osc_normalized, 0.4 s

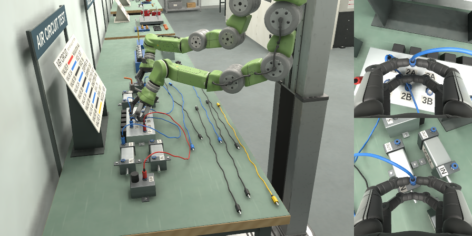R 537 -413 62, 22 53 -82, 93 -37 0, 8, tips 18 -11 130, 18 12 130, -18 5 131, -18 -5 131. L 618 -45 60, 57 8 -82, 14 -99 0, 7, tips 19 10 131, 18 -13 131, -18 -5 130, -18 5 130. Base. Camera 613 1318 709, -12 -89 -44, -99 15 -4

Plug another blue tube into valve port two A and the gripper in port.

[-0.003, 0.007, -0.071, -0.014, 0.008, 0.000, 1.00, 0.000, 0.022, -0.012, -0.003, -0.034, -0.028, 0.000, -0.031, -0.028, 0.000, 0.034, -0.031, 0.001, 0.002, -0.060, 0.001, 0.013, 0.000, 1.00, 0.000, 0.000, 0.000, 0.000, 0.000, 0.000, 0.000, 0.000, 0.000, 0.000, 0.000, 0.000, 0.000, 0.000, 0.000]
